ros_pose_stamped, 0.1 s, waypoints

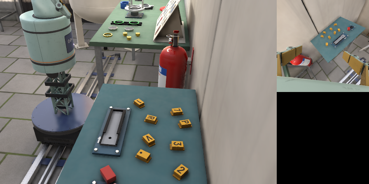R 492 -589 345, 58 -23 -78, -68 -66 -32, 176. Base. Camera 754 -1448 562, -10 83 -55, 99 12 0
pose: {position: {x: 0.4918, y: -0.5885, z: 0.3448}, orientation: {x: -0.847, y: 0.413, z: -0.333, w: 0.024}}
gripper: {position: 0.1759}
base: {forward: 0.0000, left: 0.0000, turn_left: 0.000}

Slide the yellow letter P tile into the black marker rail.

pose: {position: {x: 0.4918, y: -0.5895, z: 0.3440}, orientation: {x: -0.848, y: 0.413, z: -0.333, w: 0.026}}
gripper: {position: 0.1760}
base: {forward: 0.0001, left: -0.0444, turn_left: 0.000}
